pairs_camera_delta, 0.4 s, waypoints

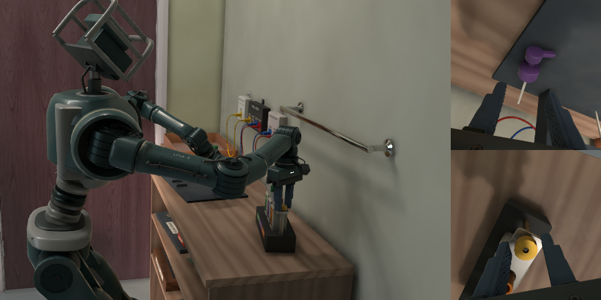R 170 164 1611, -4 97 24, -71 14 -69, 35. L -18 106 2077, 40 72 57, -66 -20 73, 45. Base. Camera 689, 5 -97 -24

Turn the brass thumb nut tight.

R: position x=+0 y=-1 z=-1 rotation rx=+2.3 ry=-48.4 rz=-12.0 | L: position x=+0 y=+0 z=-1 rotation rx=-0.1 ry=-0.3 rz=-0.2 | base forward=+0 left=+0 turn_left=+0.0
